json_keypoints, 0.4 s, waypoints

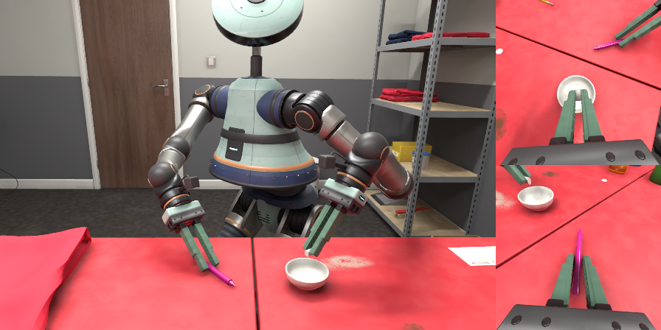R 484 280 15, 6 77 -64, 100 -7 0, 17. L 363 452 70, 58 -16 -80, -26 -96 0, 9. Camera 878 767 405, -70 -66 -27, -69 72 1
{"right": {"points": [476.8, 188.4, 91.8, 465.6, 281.8, 15.0, 502.4, 279.1, 15.1]}, "left": {"points": [292.9, 470.6, 166.3, 358.7, 437.3, 70.5, 366.4, 465.7, 70.4]}}

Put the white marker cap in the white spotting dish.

{"right": {"points": [476.9, 188.5, 93.8, 460.2, 282.2, 17.0, 507.9, 278.7, 17.1]}, "left": {"points": [292.8, 471.1, 164.1, 359.8, 441.9, 68.4, 365.3, 461.1, 68.4]}}
